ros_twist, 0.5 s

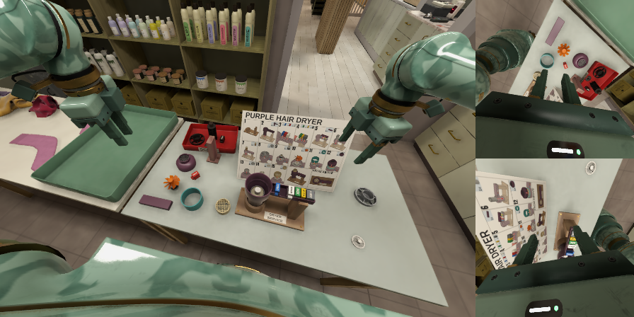R 467 -228 320, -1 1 -100, -95 -30 1, 70. L 342 351 369, 0 -1 -100, 95 32 0, 28. Base. Head 12 52. Camera 121 16 642, 60 13 -79, 21 -98 0

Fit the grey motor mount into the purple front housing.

right_twist: {linear: {x: 0.037, y: -0.157, z: -0.150}, angular: {x: -0.01, y: -0.01, z: -0.20}}
right_gripper: {position: 0.053}
left_twist: {linear: {x: 0.000, y: 0.000, z: 0.000}, angular: {x: 0.00, y: 0.00, z: 0.00}}
left_gripper: {position: 0.028}
cmd_vel: {linear: {x: 0.000, y: 0.000}, angular: {z: 0.000}}
head: {pan: 0.00, tilt: 0.00}
